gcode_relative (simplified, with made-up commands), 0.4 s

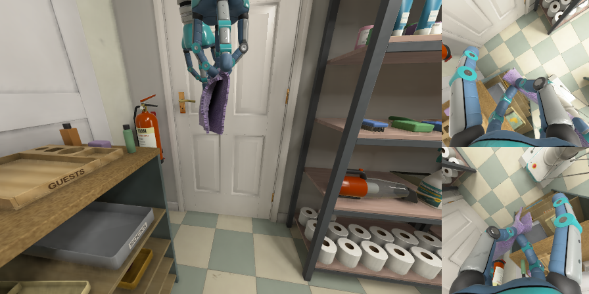R 451 -9 244, 1 -2 -100, -5 100 -2, 3, tips 0 -5 121, 76 0 122, 0 11 121, -83 0 119. L 638 33 248, 32 -14 -94, 2 -99 15, 1, tips 0 9 122, 75 0 122, 0 -5 119, -75 0 122. Base. Head -1 20. Camera 168 -3 209, 94 -2 -34, -2 -100 0

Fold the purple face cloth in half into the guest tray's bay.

T1 G91 G1 X0.6 Y0.0 Z-0.3 A0.0 B0.0 C0.0 S0.0
T2 G91 G1 X-0.3 Y0.5 Z0.2 A0.0 B0.0 C0.0 S0.0
M100 (base) 7.6 8.2 -9.5
